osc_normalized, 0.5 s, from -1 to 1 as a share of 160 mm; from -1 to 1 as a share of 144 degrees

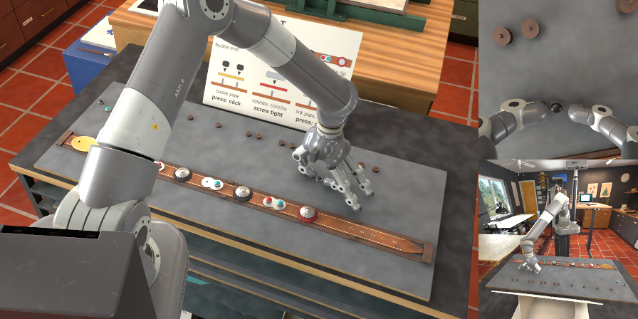R 489 -386 20, 0 0 -100, -56 -83 0, 24, tips 0 -25 157, 30 124 157, 0 22 160, -30 124 158. Base. Camera -344 -231 958, 69 5 -73, 7 -100 1

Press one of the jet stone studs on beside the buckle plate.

[0.000, 0.000, 0.000, 0.000, 0.000, 0.000, 0.86, 0.000, 0.033, 0.000, 0.000, 0.000, 0.000, 0.000, -0.041, 0.001, 0.000, 0.000, 0.000, 0.000, 0.000, 0.000]
